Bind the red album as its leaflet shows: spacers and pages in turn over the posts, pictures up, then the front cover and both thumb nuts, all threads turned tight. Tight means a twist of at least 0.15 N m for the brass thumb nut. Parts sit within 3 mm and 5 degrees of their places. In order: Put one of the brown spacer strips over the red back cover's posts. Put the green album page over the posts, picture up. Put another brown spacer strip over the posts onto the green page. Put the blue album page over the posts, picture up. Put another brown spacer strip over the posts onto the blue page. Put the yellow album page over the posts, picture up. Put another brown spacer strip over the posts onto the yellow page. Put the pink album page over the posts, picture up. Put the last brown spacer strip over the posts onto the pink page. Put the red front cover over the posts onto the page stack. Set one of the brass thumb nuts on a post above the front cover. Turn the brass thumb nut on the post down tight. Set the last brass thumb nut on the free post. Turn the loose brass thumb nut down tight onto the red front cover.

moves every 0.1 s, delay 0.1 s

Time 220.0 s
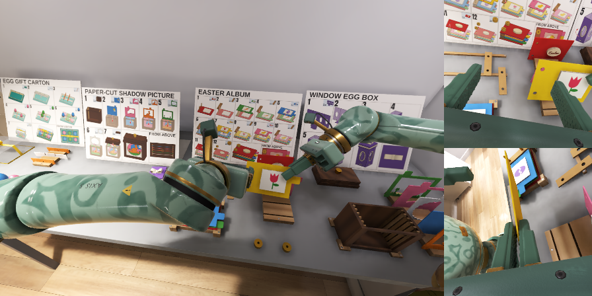C539 R543588324421556475515557581006e632544284 L510578324527557577594500467090e423554275 E478539

R479502501482503504500
R479501501483503504500
R479501502483503504500
R479501502482503505500
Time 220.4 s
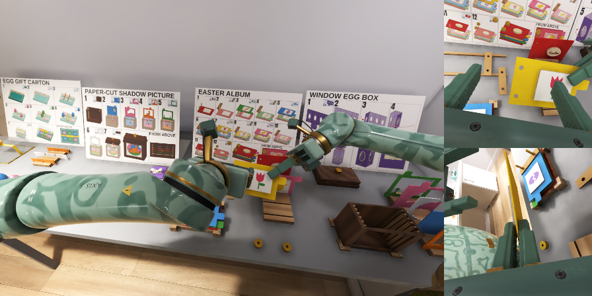C539 R534589325417543465514577562006e627556290 L510578324527557577594500467090e423554275 E478539

R479501502482503505500
R479501503482503504500
R480500503482503504500
R480500503483503505500
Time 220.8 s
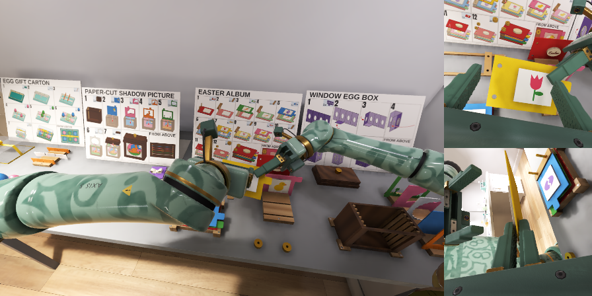C539 R525589326413527459510592538006e621566295 L510578324527557577594500467090e423554275 E478539

R480501502483503505500
R484501502486503503500
R489500502490502502500
R494499500495501501500 L500499499
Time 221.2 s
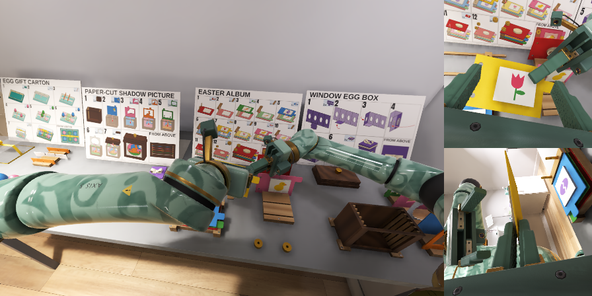C539 R519590328410514458506598518006e616573298 L510578324527557577594500467090e423554275 E478539

hold
hold
hold
L500508501500500500496
L500516502500500500492
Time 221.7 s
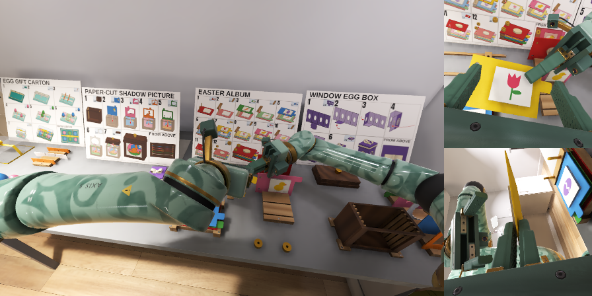C539 R518589328410513458506598517006e616573298 L510578324527557577594500467090e423554275 E478539

R500500500 L500521502
L501520502
L501517502
L501512501
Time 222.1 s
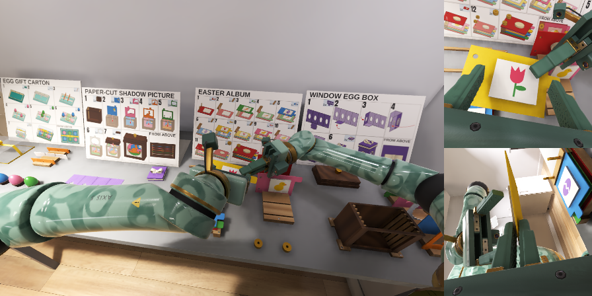C539 R518590328410513458506598517006e616573298 L510587325527557577594500467082e424560274 E478539

L500506500
L500501500500500500497
L500499500499500500497
L500499499500500500497
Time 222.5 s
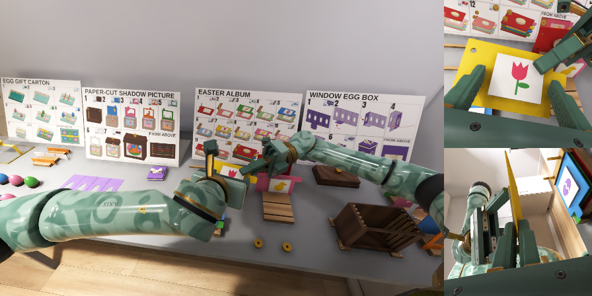C539 R518590328410513458506598517006e616573298 L510589325527557577594500467079e424561274 E478539

L500499499500500500500
hold
hold
hold
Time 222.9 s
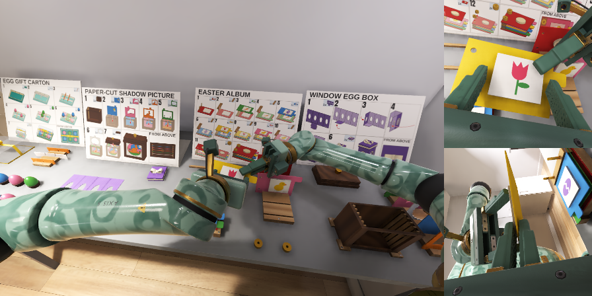C539 R518590328410513458506598517006e616573298 L510589325527558577594500467076e424560274 E478539

L500500500500500500460
L500500500500500500460
L500500500500500500490
L500499499500500500490
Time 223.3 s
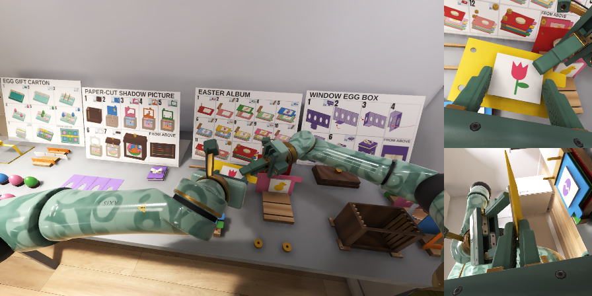C539 R518590328410513458506598517006e616573298 L510589325527558577594500467065e424561274 E478539

L500499499500500500490
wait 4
R500499499500500500518
hold
hold
R500500500 L500500500
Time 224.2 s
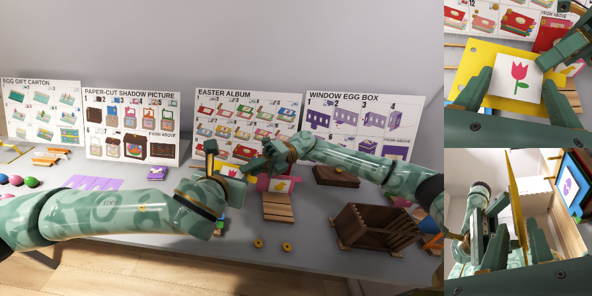C539 R518589328410513458506598517024e616573298 L510589325527558577594500467065e424560274 E478539

R505499502
R513498505
R523495510 L495501497
R531492514 L487503493500499500500
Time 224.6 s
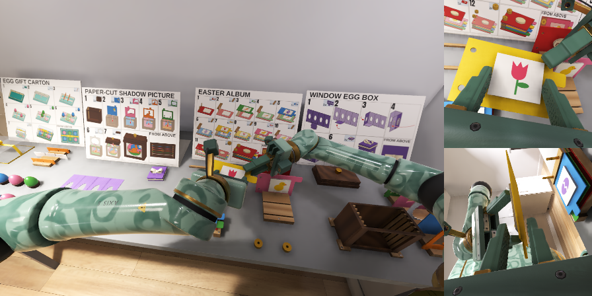C539 R523589330410513458506598517024e617571297 L510590325527558577594500467065e423561274 E478539

R534487515 L481510490498497501500
R533483515 L479519490495494502500
R528482513 L480527490492491502500
R522485510 L481532489491489502500
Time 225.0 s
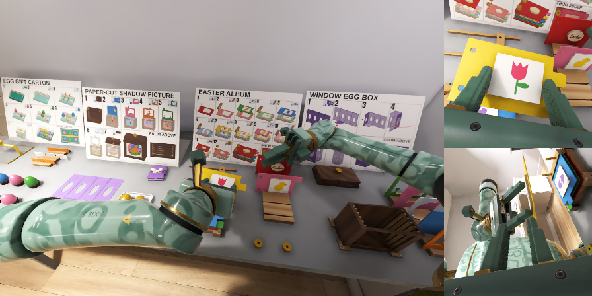C539 R537582337410513458506598517024e620566296 L501597321520563575597499475065e418564271 E478539

R513491505 L484529490492489502500
R505496502 L487523492494491502500
L492514495496495502500
L497506498498498501500
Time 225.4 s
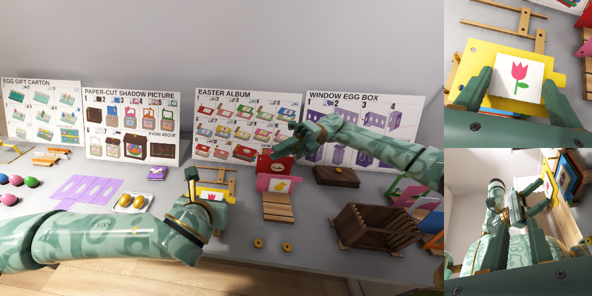C539 R541580338410513458506598517024e621565296 L496607318509570571599500487065e419568270 E478539

hold
L500499499
hold
L496499500
L491500501
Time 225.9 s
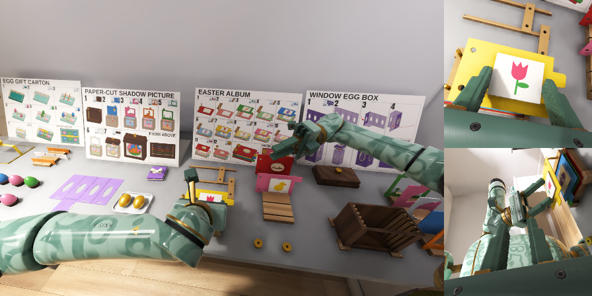C539 R540580338410513458506598517024e621565296 L495608317509571570599500488065e418568270 E478539

L487501501499500501500
L486501501
L490502501
L496504500
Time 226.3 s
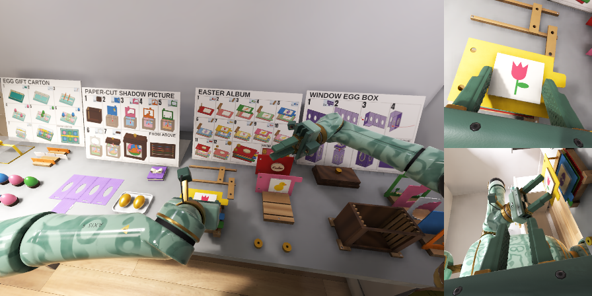C539 R540580338410513458506598517024e621565296 L490608318508571570599501487065e414567268 E478539

L499504499
hold
hold
L500500500
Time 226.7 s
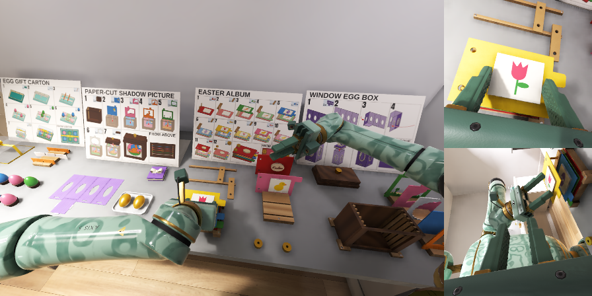C539 R540580338410513458506598517024e621565296 L490610318508571569599501488065e414568267 E478539

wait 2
L500500500500499500500
L500502500
L500504499
L500506499
L500506500
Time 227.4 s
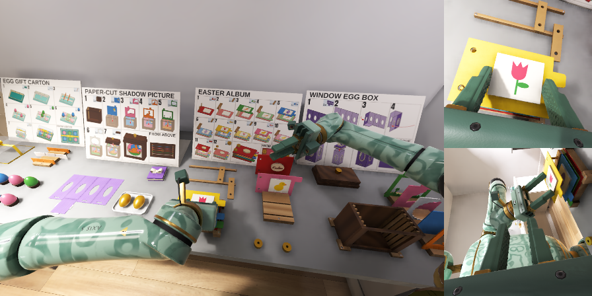C539 R540580338410513458506598517024e621565296 L490611318507572569599501488065e414569267 E478539

L500507500
L500509499
L500508499
hold
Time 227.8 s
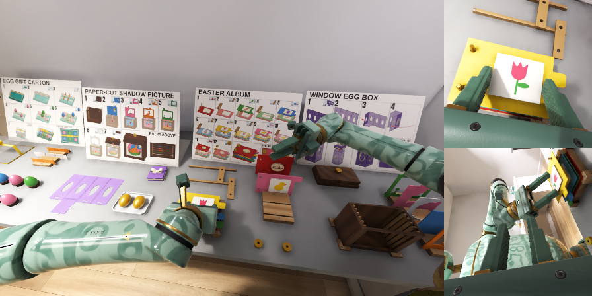C539 R540580338410513458506598517024e621565296 L490615318507572569599501488065e414571267 E478539

hold
hold
L500504500
L500508500500500500512
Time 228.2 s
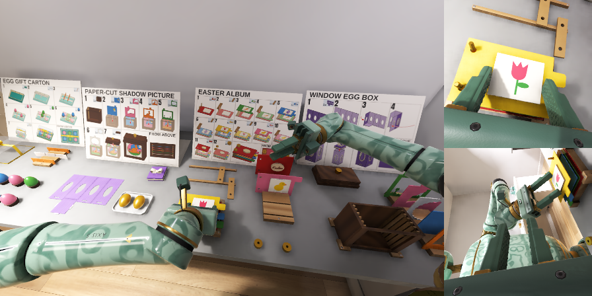C539 R540580338410513458506598517024e621565296 L490616318507572570599501489065e415571267 E478539

L500507499
L500502499
hold
hold
hold
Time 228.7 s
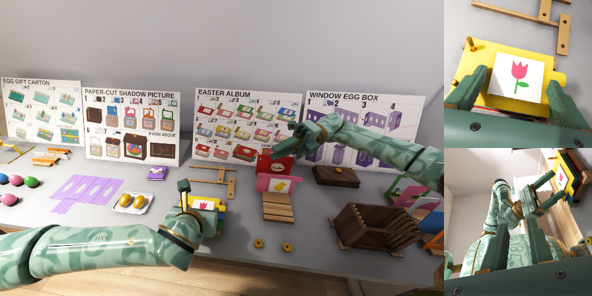C539 R540580338410513458506598517024e621565296 L490618318507572569599501488077e415572266 E478539

R502497500504499499500 L500486500
R504495500509499498500 L500474500
R506493500513498497500 L502470501
R506493500516497496500 L505474506499500500493
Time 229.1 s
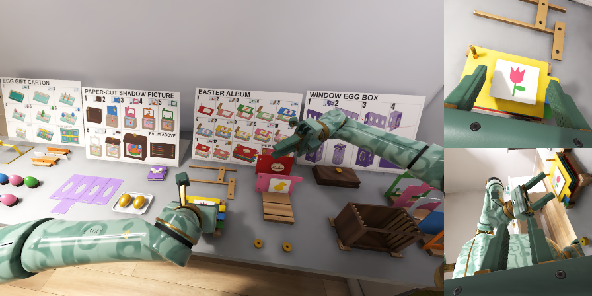C539 R542579338411520458508596528024e621563296 L490609319507571570599501488077e414568268 E478539

R507494502517497496500 L513488516497500500500
R507496502518497496500 L521504527495500501490
R508499502518497496500 L528513535494499501500
R508501502518498495503 L531515538494499500490
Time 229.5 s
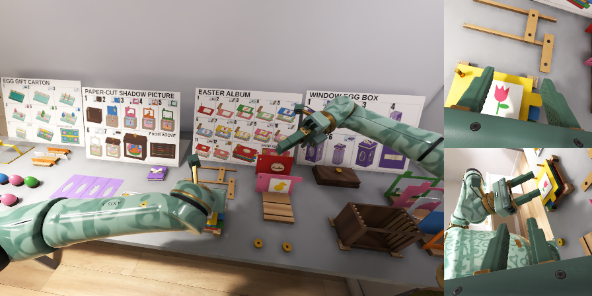C539 R545577339415536462512585552024e623559295 L498609329506576565599501489060e425565273 E478539

R507501502518498495500 L532516539494499500500
R507501502518497496500 L530516538495500500495
R507501502518497496500 L525513531496500500500
R508502502518497496500 L518509522497500500500
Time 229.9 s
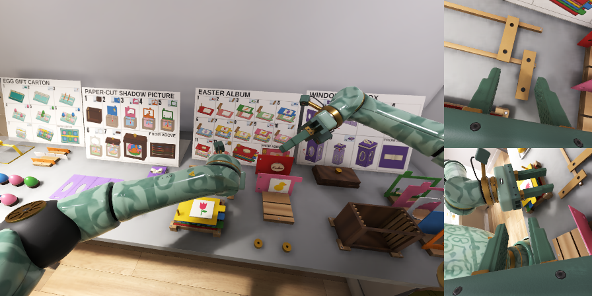C539 R548578340419550470515567573027e626554293 L510615345505582558600500490045e444566277 E478539

R507503502517497495500 L509504511
R507505502517498495500
R507511503518498496500 L500500500
R507519503518497496500
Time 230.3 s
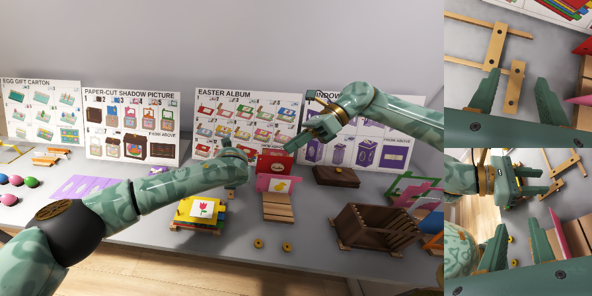C539 R551581342423562482515545588027e629550289 L512617348505582557599500490045e448566278 E478539

R507532503518497496500
R507540503517498496500
R506537502514498496500
R505528501510499497500
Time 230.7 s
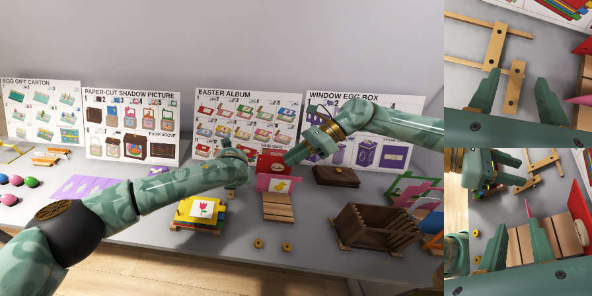C539 R554596343428569494513521597027e631547285 L512617348506582557599500490045e448566278 E478539

R503515500
hold
R500500500500500500500
hold
hold
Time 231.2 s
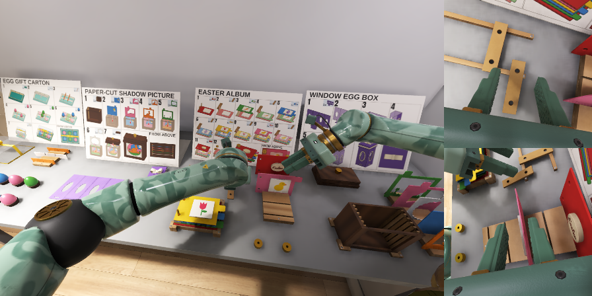C539 R554600343428570497513517598027e631547285 L512617348506582557599500490045e448566278 E478539

R500499499 L500508500500500500497
L501516500499499500500
L501520500499499500496
L501520499500499500494
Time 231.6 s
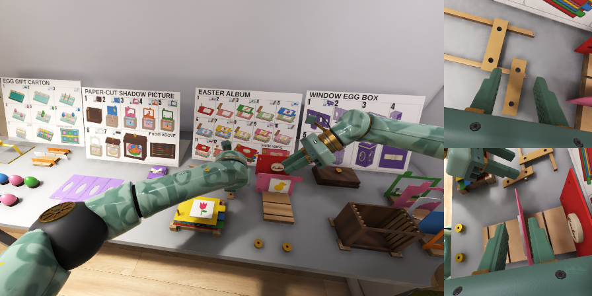C539 R554600343428570497513517598027e631546285 L513621348505583556600500491037e450569277 E478539

L500515499
L500510499
L500505500
hold
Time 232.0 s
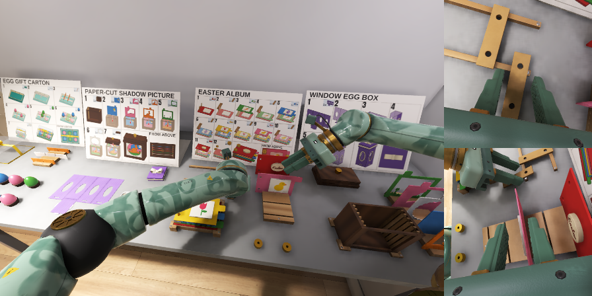C539 R554600343428570497513517598027e631546285 L513627348505583556600500492036e451571276 E478539

hold
L500499499500500500496
hold
hold
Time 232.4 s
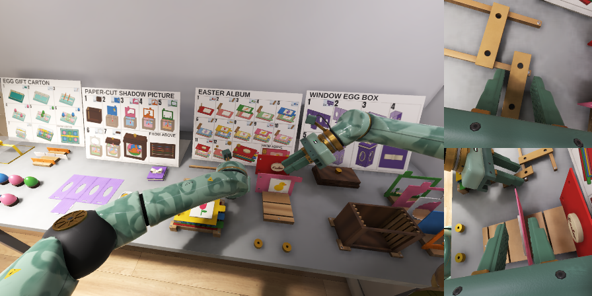C539 R555600343428570497513517598027e631546285 L513627348505583556600500491032e451571276 E478539

L500500500500500500468
hold
L500499499
hold
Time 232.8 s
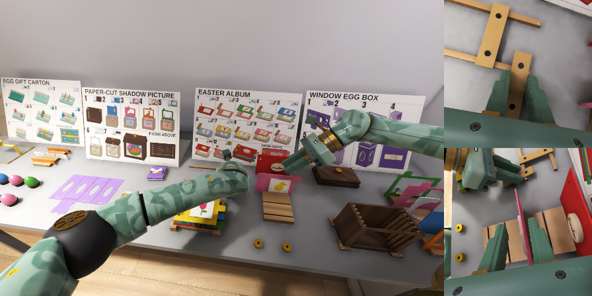C539 R554600343428570497513517598027e631546285 L513627348505583556600500491021e451571276 E478539

hold
hold
L500488500
L499476499
L498468498
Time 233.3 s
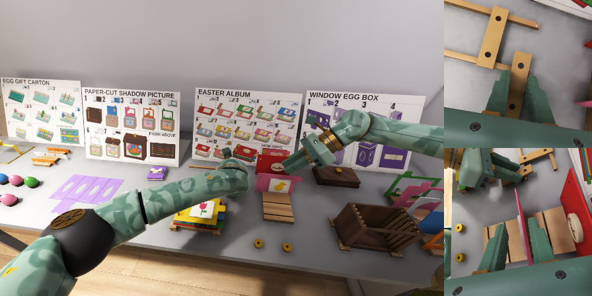C539 R554600343428570497513517598027e631546285 L513623348505582556600500491021e450569277 E478539

L497467497499500500500
L495473496
L492481493499501500500
L484487485498501500500
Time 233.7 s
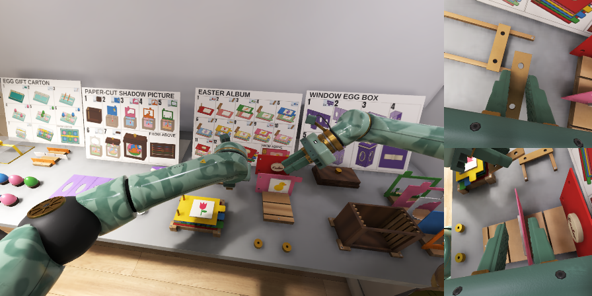C539 R554600343428570497513517598027e631546285 L511611346505583555600500491021e445564278 E478539

L475489477497501501500
L467494470495501501500
L463499467494501501500
L462501466494501501500
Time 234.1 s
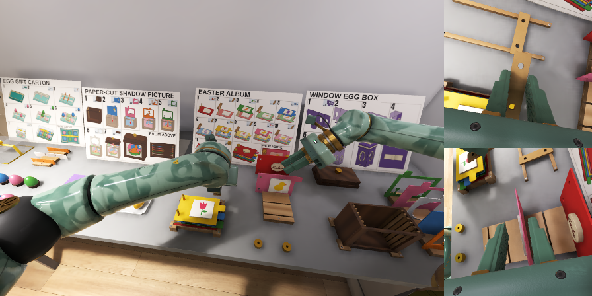C539 R554600343428570497513517598027e631546285 L498608334506586551599500489021e429562276 E478539

L464501467495501501500
L471501472495501501500
L479501480496501501500
L489501489
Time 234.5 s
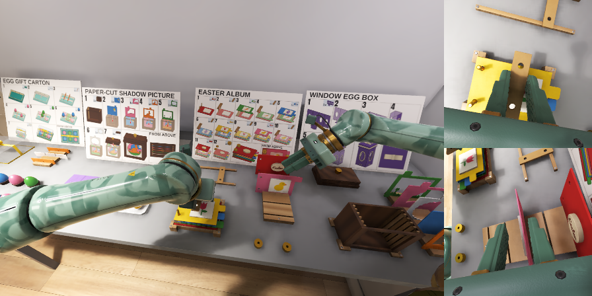C539 R555600343428570497513517598027e631546285 L486608323506589546599500487021e416561270 E478539

hold
hold
L500500500
hold
hold
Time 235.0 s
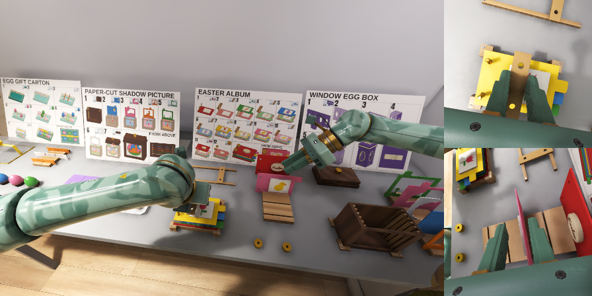C539 R554600343428570497513517598027e631546285 L485609322506589545599500487021e415561270 E478539

L489501501499500500500
L477502502
L473502502498500499500
L477502502
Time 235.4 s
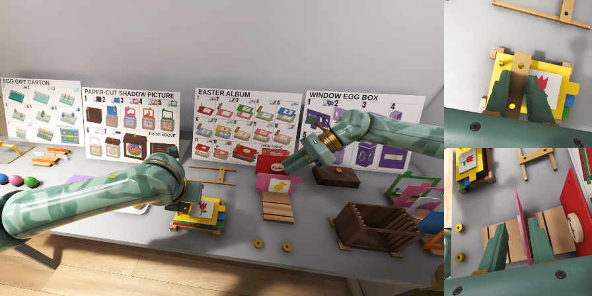C539 R555600343428570497513517598027e631546285 L477610323506590544599499487021e409562267 E478539

L487503502
L496504501
L499503500
L500501499
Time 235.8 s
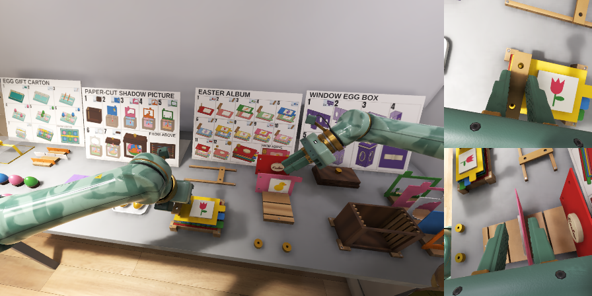C539 R554600343428570497513517598027e631546285 L474611323506590543599499487021e407563265 E478539

hold
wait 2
L500501499
L500503499
L500505500
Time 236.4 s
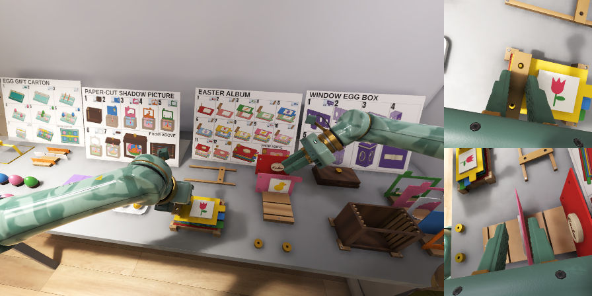C539 R554600343428570497513517598027e631546285 L474612323506590543599499487021e407563265 E478539

L500506500
L500507500
L500512499
L501516499
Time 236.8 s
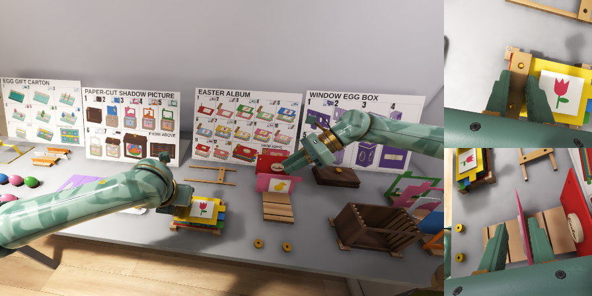C539 R554600343428570497513517598027e631546285 L474616323506590543599499487021e407565264 E478539

L501512499
L500503500
hold
hold
R504507498 L500501500500499500512
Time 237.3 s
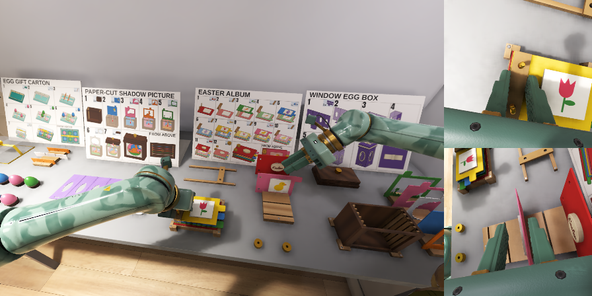C539 R554600343428570497513517598027e631546285 L474618323506590543599499487021e408567264 E478539

R509516496500500500497 L500499500500499500514
R512523495 L500488499
R511527494 L502474500500501500507
R507523494 L507464500503502499500
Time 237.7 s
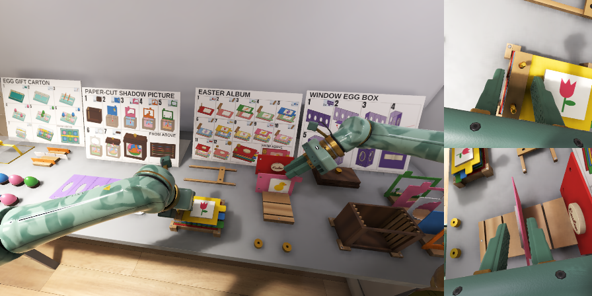C539 R558607342428570497513517598024e632546284 L474615323506590543599499488042e407564265 E478539

R502518496500500499496 L516462500506503498514e503486506
R500510498 L528463500511504498500
R500503499500500500480 L538465500515506497514
L542465500517507496500
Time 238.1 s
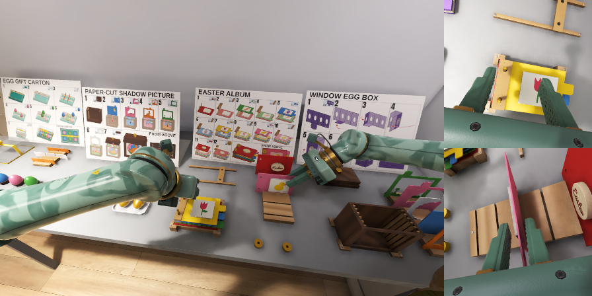C539 R559614340429570497513517598008e632547284 L483600323511584553598499483068e411559268 E478539

L543466499517507495513
L543466499517507496500
L541467499517507496507
L533473499514506496500
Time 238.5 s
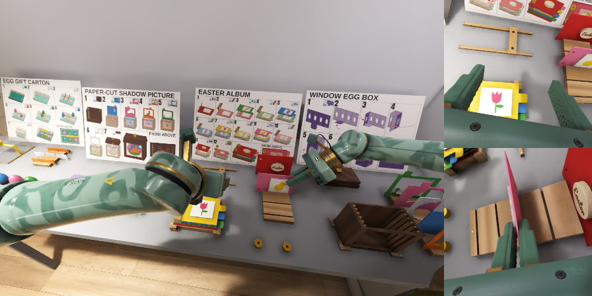C539 R559614340429570497513517598006e632547284 L501585324521568571596499472090e420557273 E478539

L524480499510505497500
L513489499
L504496499502501500500
L500499500501500500500
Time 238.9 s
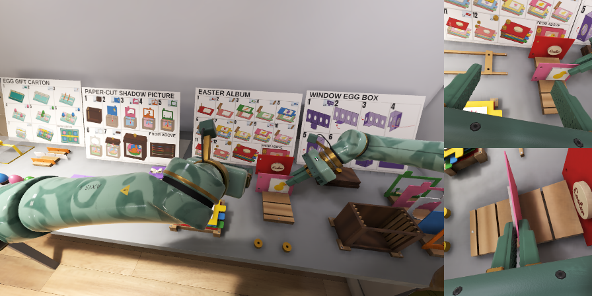C539 R559614340429570497513517598006e632547284 L510578324527558577594500467090e423556275 E478539

hold
R500497500
R500486502
R501473504 L500500499
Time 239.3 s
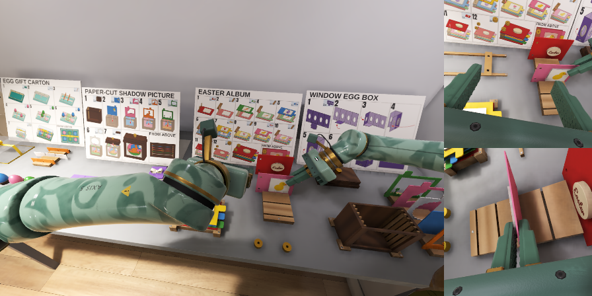C539 R559613340429570497513517598006e632547284 L510578324527558577594500467090e423557275 E478539

R501460507
R500451508
R497453506497500501500
R493460503493501502500
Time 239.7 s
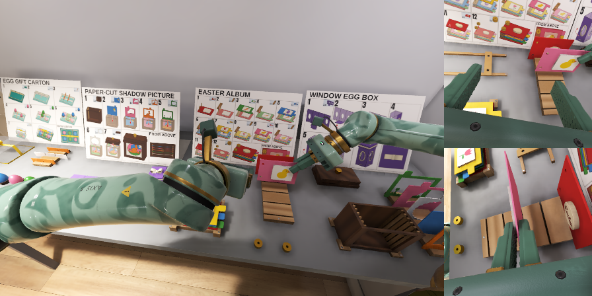C539 R559595343429570497513517598006e632543283 L510578324527558577594500467090e423557275 E478539

R487476498489501503500
R481491493485502504500
R478499491483503505500
R477501490482503505500
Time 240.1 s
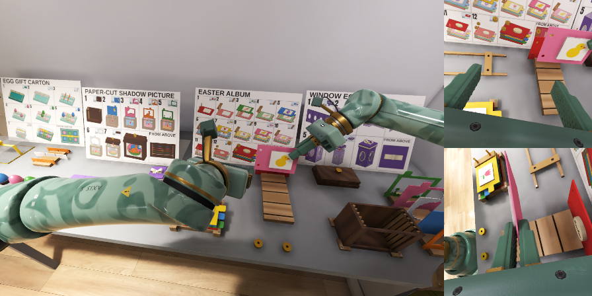C539 R553587342425565487514536592006e630549287 L510578324527558577594500467090e423557275 E478539

R477501489482502504500e491516512
R477502489482502504500
R478501490482503505500
R478502490482503505500
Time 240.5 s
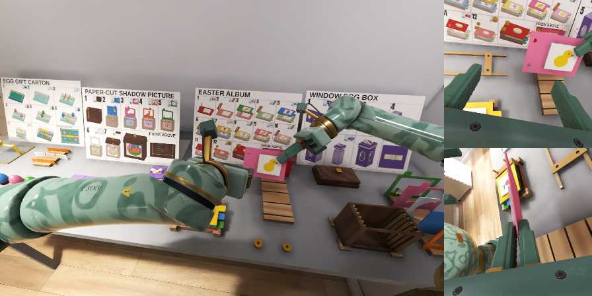C539 R543588338421555473515560579006e626556292 L510578324527558577594500467090e424557275 E478539

R478501490482503505500
R477501490482503505500
R478501490482503504500
R478501491482503504500
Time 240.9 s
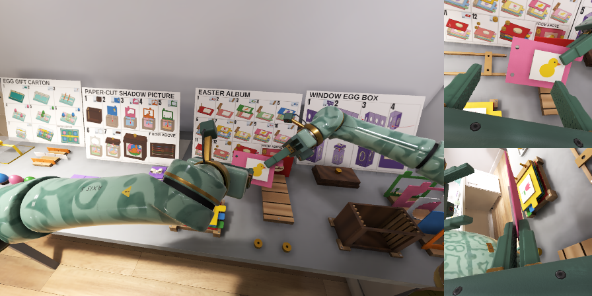C539 R534589334416541464513579559006e622563296 L510578324527558577594500467090e423557275 E478539

R478500491482503505500
R478500491482503505500
R478500491482503504500
R479501492483503504500
